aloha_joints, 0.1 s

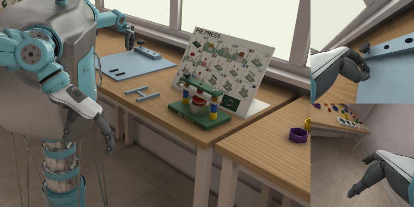R joints 73 135 -62 139 -90 52 -148, 270 -479 258, 0 0 -100, 96 -29 0, 96, tips 15 -12 123, 21 106 124, 4 106 125. L joints 137 126 -116 65 49 -53 28, 127 846 54, 1 3 -100, -22 -97 -3, 24, tips 15 -26 125, 24 -65 125, 6 -66 126. Torso joints 321. Base. Camera 496 -1176 710, -9 89 -44, 99 11 1
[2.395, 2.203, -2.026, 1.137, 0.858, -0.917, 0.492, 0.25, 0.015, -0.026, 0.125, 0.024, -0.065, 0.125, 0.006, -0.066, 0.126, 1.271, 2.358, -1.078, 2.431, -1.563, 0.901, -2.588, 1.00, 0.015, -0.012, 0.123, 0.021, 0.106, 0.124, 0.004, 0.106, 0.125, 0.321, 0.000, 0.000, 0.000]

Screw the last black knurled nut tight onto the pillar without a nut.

[2.341, 2.245, -1.981, 1.380, 0.789, -1.050, 0.638, 0.10, 0.016, -0.033, 0.123, 0.024, -0.062, 0.124, 0.006, -0.062, 0.124, 1.271, 2.358, -1.078, 2.431, -1.563, 0.901, -2.588, 1.00, 0.015, -0.012, 0.123, 0.021, 0.106, 0.124, 0.004, 0.106, 0.125, 0.321, 0.000, 0.000, 0.000]
